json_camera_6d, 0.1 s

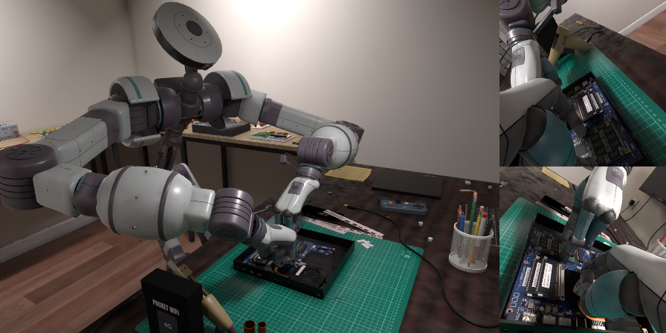R 71 257 858, 13 92 37, 80 -32 51, 0, tips 44 96 117, 40 136 150, 8 50 80. L 106 196 969, 1 95 30, 53 -26 81, 22, tips 22 -28 153, 24 -86 155, 9 -56 79. Base. Camera 1273, -3 -95 -31
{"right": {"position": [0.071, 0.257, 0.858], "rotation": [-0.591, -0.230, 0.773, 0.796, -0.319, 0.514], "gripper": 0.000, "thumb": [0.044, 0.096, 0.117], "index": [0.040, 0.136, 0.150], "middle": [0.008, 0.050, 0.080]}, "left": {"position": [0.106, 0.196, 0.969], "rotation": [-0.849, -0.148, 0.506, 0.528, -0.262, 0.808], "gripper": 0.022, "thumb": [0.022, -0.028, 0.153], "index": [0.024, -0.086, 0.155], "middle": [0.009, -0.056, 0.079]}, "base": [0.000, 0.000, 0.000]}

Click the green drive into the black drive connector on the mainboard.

{"right": {"position": [0.069, 0.272, 0.862], "rotation": [-0.589, -0.226, 0.776, 0.805, -0.256, 0.536], "gripper": 0.000, "thumb": [0.044, 0.096, 0.117], "index": [0.038, 0.121, 0.154], "middle": [0.008, 0.050, 0.080]}, "left": {"position": [0.108, 0.199, 0.967], "rotation": [-0.849, -0.152, 0.505, 0.528, -0.261, 0.808], "gripper": 0.007, "thumb": [0.024, -0.057, 0.145], "index": [0.027, -0.058, 0.146], "middle": [0.009, -0.055, 0.080]}, "base": [0.000, 0.000, 0.000]}
